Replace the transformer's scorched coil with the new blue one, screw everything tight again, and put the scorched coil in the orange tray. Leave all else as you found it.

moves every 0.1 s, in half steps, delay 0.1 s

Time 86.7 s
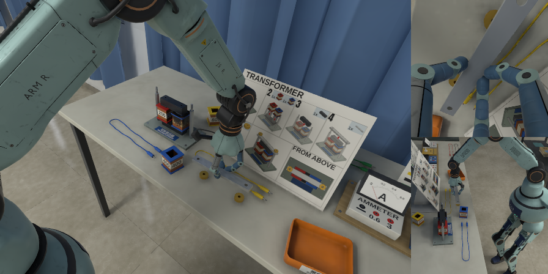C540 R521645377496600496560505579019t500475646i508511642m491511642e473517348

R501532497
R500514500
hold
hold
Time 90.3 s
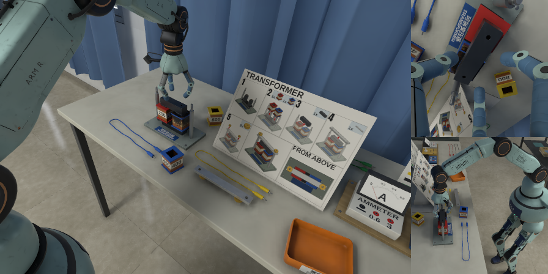C540 R479618446500600500563500578062t500460647i533520646m466519646e446522372

R500534500500498500500
R499540498
R500534500
R500522500
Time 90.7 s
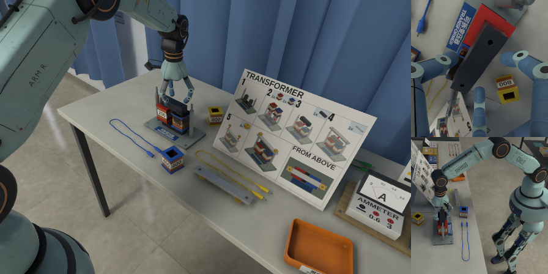C540 R479625446500600500562500578062t500460647i533520646m466519646e447524374

hold
hold
R500500500
hold
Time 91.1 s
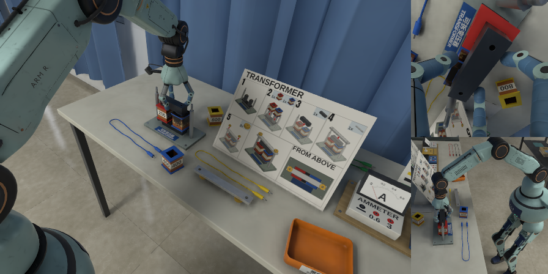C540 R479627446500600500562500578062t500460647i533520646m466519646e447526375

Rt500506500i495497500m505497500
Rt500512500i490494500m510494500
Rt500513500i490494500m510494500
Rt500513500i490494500m510494500
Rt500502500i490494500m510494500
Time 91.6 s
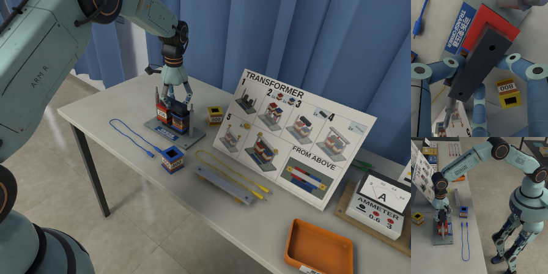C540 R479627446500600500562500578041t500471647i525515647m475514647e447526375

Rt500509496i492495496m508495496
Rt500517492i485489491m516489491
Rt500525488i480485486m520485486
R500498500i485485489m516485489
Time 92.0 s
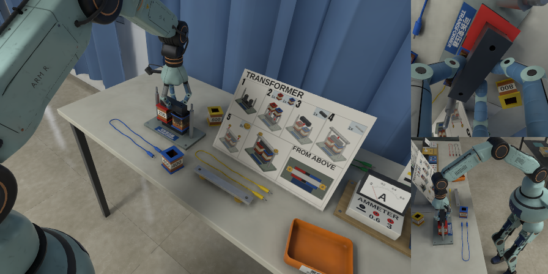C540 R479628446500600500562500578029t500472647i515513644m485513644e447526375

R500486500t500525488i491485492m509485492
R499474498t500523489i495485494m505485494
R494458481t500523490i489487492m511487492
R487446460
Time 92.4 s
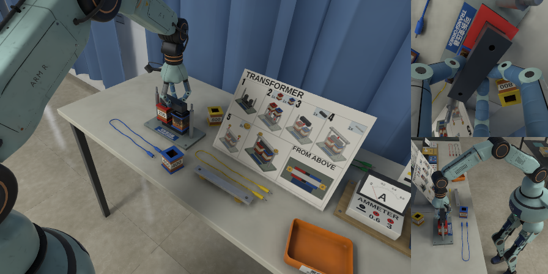C540 R478623445500600500562500578024t500472647i510512642m490512642e446522373

R482452427
R482468399
R488486383
R498498379
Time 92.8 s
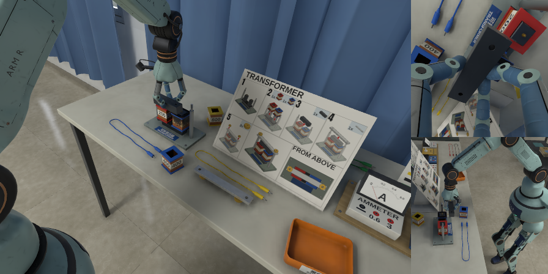C540 R475617429500600501562499578022t500472647i508512641m492512641e443510363

R509510380
R519516383t500523489i493487493m507487493
R531524386
R541530393
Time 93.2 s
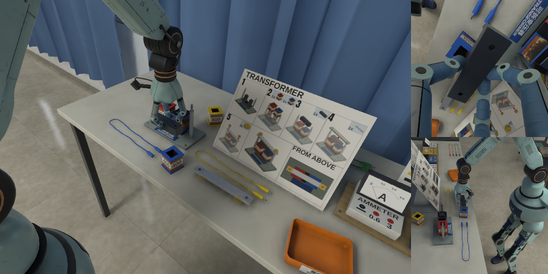C540 R478620403500600501562499578022t500472647i508512641m492512641e442499349

R550540400
R556544408
R561554415
R563562425i494486493m506486493
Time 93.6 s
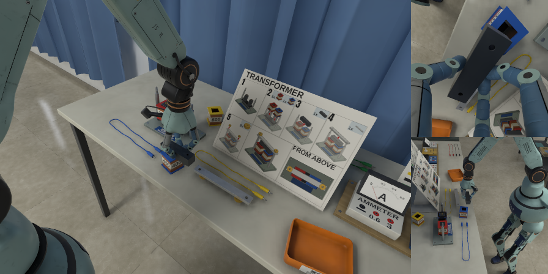C540 R491632379499600501562500579022t500472647i508512641m492512641e452499343

R561574439
R552580454
R534574472
R515560489499498498500
